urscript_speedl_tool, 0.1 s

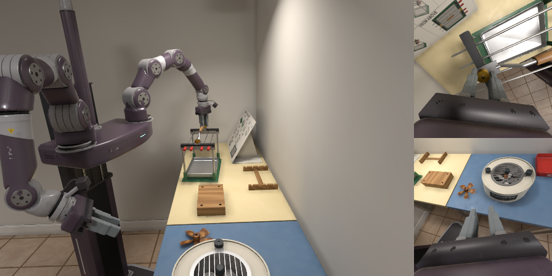R -272 412 557, 72 64 27, 35 0 -94, 26. L -38 389 1505, 0 100 1, -67 1 -74, 27. Base. Camera 631, -2 30 95, 100 5 0

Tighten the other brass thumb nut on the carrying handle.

speedl(in_tool([0.000, 0.000, 0.000, 0.00, 0.00, 0.00]), a=5) # right
rq_move(184) # right
speedl(in_tool([-0.001, 0.000, 0.000, -0.03, 0.07, 2.07]), a=5) # left
rq_move(255) # left
set_base([0.000, 0.000, 0.00])
